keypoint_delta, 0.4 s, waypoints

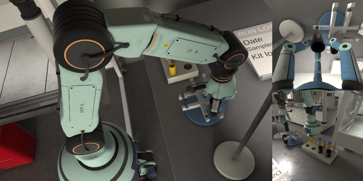R 133 671 366, -1 100 0, 35 0 94, 33, tips 0 -24 147, 23 13 146, -19 12 146. Base. Camera 874, -18 82 55, 98 22 0

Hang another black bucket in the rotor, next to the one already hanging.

R501531500504500514494500487t500509497i489492495m510495496 B500500500
